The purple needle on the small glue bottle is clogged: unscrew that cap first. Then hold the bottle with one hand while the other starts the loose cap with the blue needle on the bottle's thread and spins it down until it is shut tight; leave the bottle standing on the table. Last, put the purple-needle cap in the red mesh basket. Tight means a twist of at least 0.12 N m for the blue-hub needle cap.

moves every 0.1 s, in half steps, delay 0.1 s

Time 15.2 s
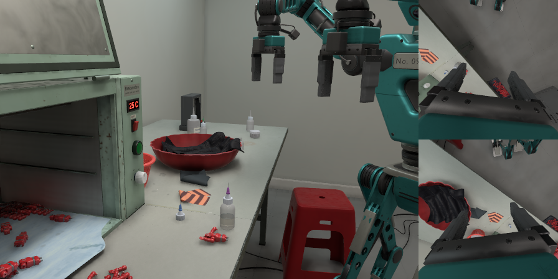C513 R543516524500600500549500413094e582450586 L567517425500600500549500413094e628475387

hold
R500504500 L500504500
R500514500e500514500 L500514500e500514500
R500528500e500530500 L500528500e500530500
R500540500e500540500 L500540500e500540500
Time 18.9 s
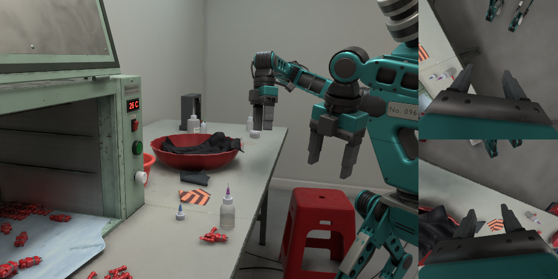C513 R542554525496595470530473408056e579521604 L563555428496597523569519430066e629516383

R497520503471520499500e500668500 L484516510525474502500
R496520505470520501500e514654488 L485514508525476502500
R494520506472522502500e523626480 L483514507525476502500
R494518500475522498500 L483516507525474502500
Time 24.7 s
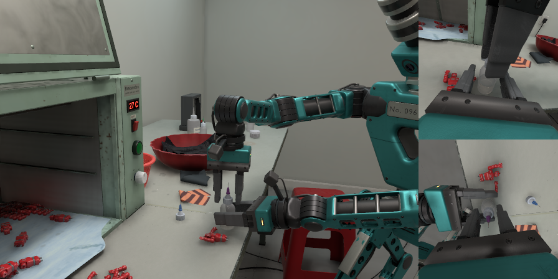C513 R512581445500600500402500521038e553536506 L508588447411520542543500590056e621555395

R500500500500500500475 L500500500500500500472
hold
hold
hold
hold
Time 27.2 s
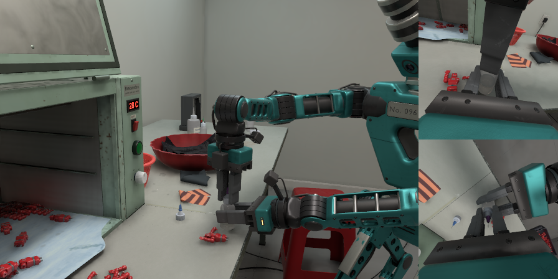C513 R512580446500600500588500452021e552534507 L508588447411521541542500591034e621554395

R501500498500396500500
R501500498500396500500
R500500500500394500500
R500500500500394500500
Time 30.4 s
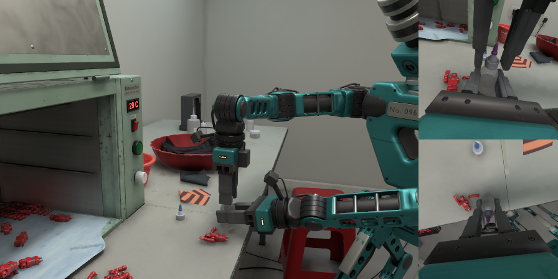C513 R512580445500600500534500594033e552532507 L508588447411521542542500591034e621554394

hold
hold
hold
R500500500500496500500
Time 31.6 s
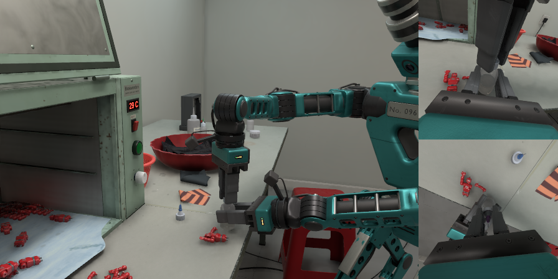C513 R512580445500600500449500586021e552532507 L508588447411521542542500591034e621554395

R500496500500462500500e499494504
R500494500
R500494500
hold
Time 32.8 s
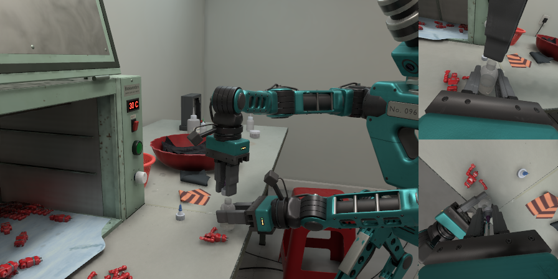C513 R510575449500600500432500573022e550529511 L508588447411521542542500591034e621555395

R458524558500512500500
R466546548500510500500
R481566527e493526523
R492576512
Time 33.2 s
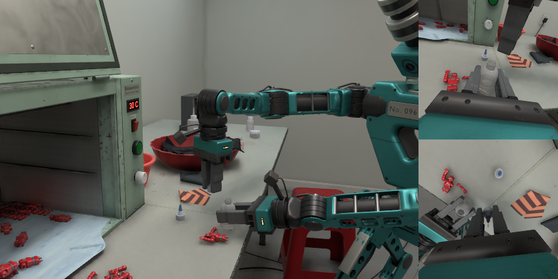C513 R501582461500600500438500579022e548534518 L508588447411521542542500591034e621554394

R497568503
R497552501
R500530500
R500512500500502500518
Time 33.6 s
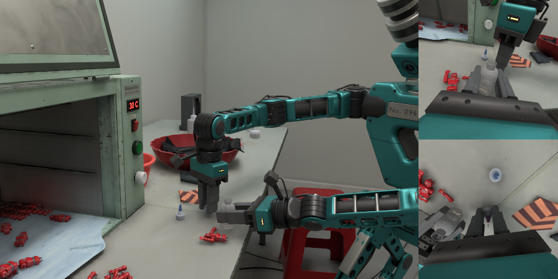C513 R501596462500600500438500578021e548539518 L508588447411521542542500591034e620554394

R500502500
R501502498500500500500
hold
R500500500
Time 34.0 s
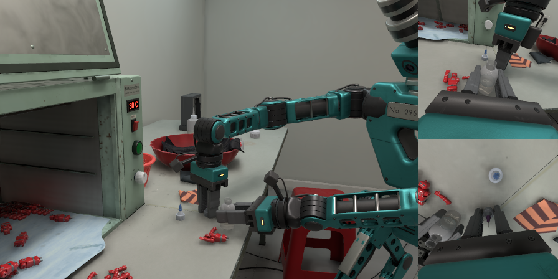C513 R501596461500600500438500579037e548540518 L508588447411521542542500591034e620554394

hold
hold
hold
R500486500
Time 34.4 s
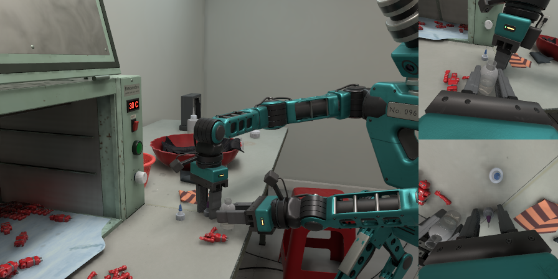C513 R501596462500600500438500579040e548540518 L508588447411521542542500591034e620554394

R500472500
R496452499499500502500
R490438497497502503500
R477440493493504508500
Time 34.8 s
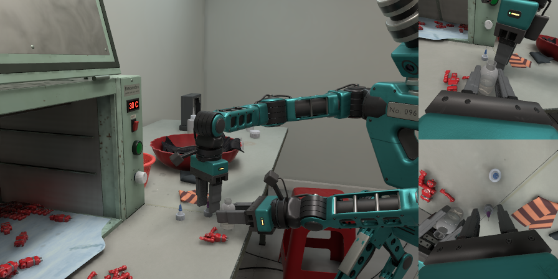C513 R500588461499600500439500579040e548535518 L508588447411521542542500591034e620554394

R462452488489506515500
R447466481487508521500
R437480480484510524500
R442490479484510522500
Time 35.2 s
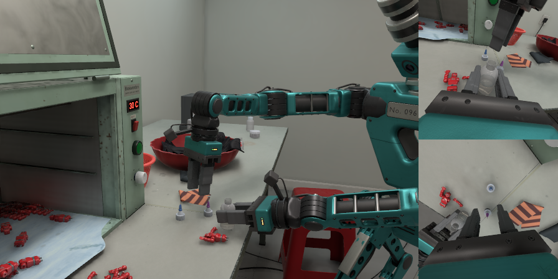C513 R491579458487599491443499582040e548532517 L508588447411521542542500591034e620554394

R454496485488508519500
R472504489492504512500
R487510496496502507500
R497514497
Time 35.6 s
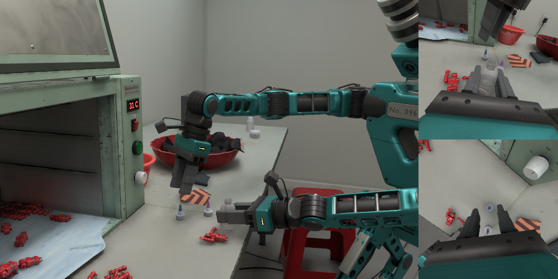C513 R482579455475595484447500585040e548532516 L508588447411521542542500591034e620554394

R502514501
R504510501
R502506501
hold
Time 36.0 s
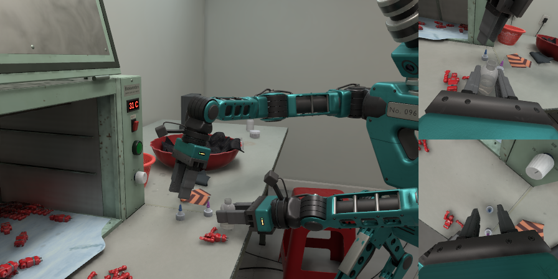C513 R482581455474595484447500585040e548534517 L508588447411521542542500591034e620554394

hold
hold
R500506500
R500516500
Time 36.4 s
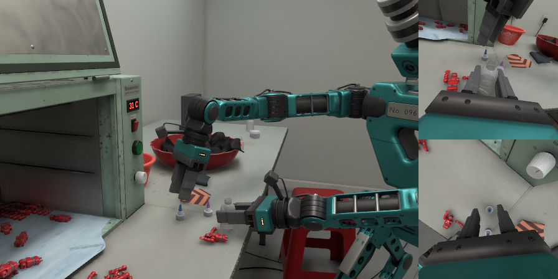C513 R482582455474595484447500585040e548534517 L508588447411521542542500591034e620554394

R500528500
R499536502e500514500
R499542502e500512500
R498542499
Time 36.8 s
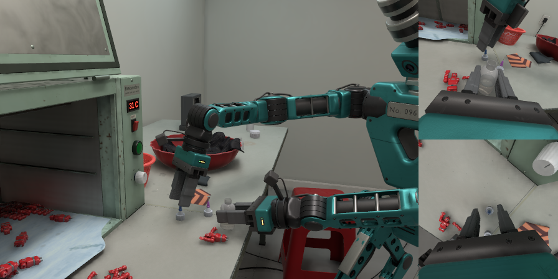C513 R482588455474595484447500585040e548537517 L508588447411521542542500591034e621554395

R498534499
R500522500
R501512498
R501508498
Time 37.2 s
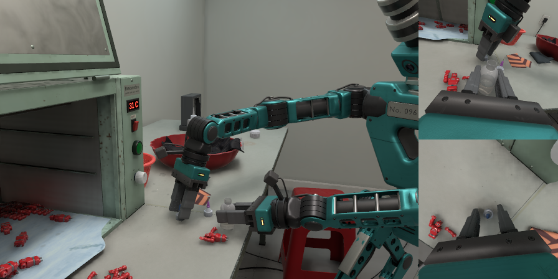C513 R482595455474595484447500585040e549539516 L508588447411521542542500591034e621554395

R500504500
hold
R499500502500500500478
hold
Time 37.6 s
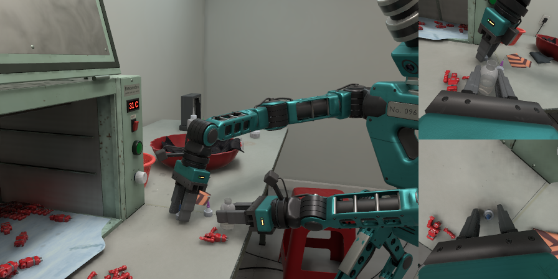C513 R482595455474595484447500585040e549540516 L508588447411521542542500591034e621554395

hold
hold
hold
hold
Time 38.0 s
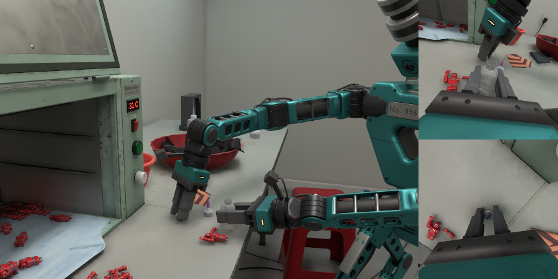C513 R482595455474595484447500585022e549540516 L508588447411521542542500591034e621554395

hold
R500500500500500500495
hold
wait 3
R503490499
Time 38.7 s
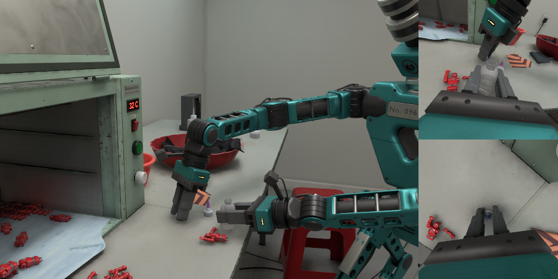C513 R482595455474595484447500585021e549540516 L508588447411521542542500591034e621554395

R505474497
R508452496
R512436495
R523428493
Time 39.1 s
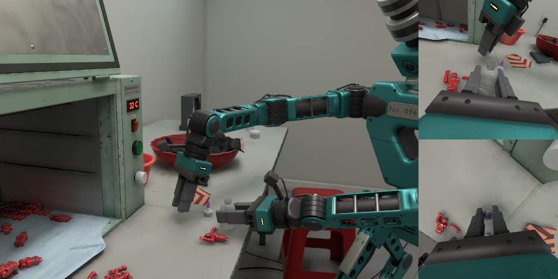C513 R484586454474595484447500585021e548536518 L508588447411521542542500591034e621554395

R533432488
R552450481
R566470477
R576486472e498492518
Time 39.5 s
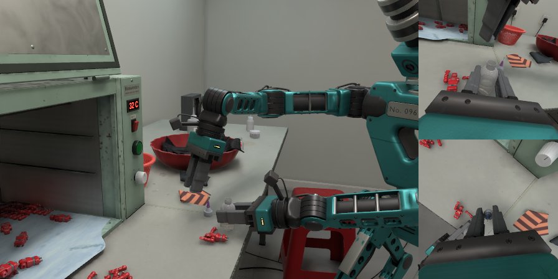C513 R495574451473595484447499585021e546531523 L508588447411521542542500591034e621555395

R579496471
R567504475
R550510482
R528514490
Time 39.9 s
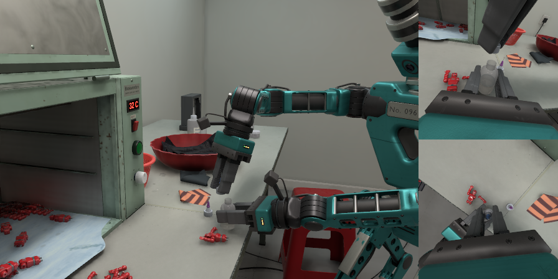C513 R509575445473595484447499585021e546531524 L508588447411521542542500591034e621554394

R512514495
R503510499
R500506500
R498506499
